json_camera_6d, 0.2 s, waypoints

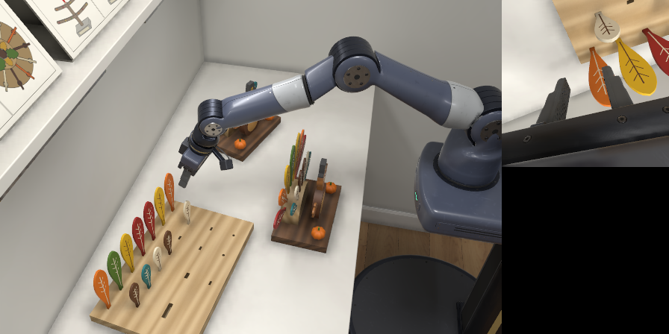R -165 25 1361, -34 62 70, -37 60 -71, 44. Base. Camera 1096, 0 -74 -68
{"arm": {"position": [-0.165, 0.025, 1.361], "rotation": [0.863, 0.505, -0.027, -0.372, 0.597, -0.710], "gripper": 0.044}, "base": [0.000, 0.000, 0.000]}

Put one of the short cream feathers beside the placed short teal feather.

{"arm": {"position": [-0.174, 0.059, 1.345], "rotation": [0.878, 0.478, -0.019, -0.357, 0.628, -0.692], "gripper": 0.044}, "base": [0.000, 0.000, 0.000]}
